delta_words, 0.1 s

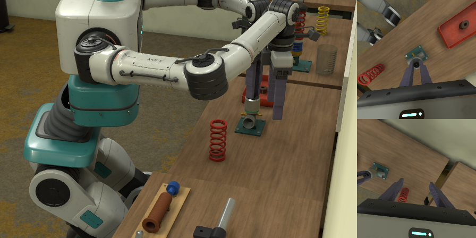R 256 732 1389, 0 100 0, 0 0 -100, 90. L 230 809 1623, 0 100 0, 67 0 74, 20. Base. Camera 932, 0 49 87, 100 0 0

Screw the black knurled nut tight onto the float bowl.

R right 0 tipaway 0 L tipaway 0 open 15
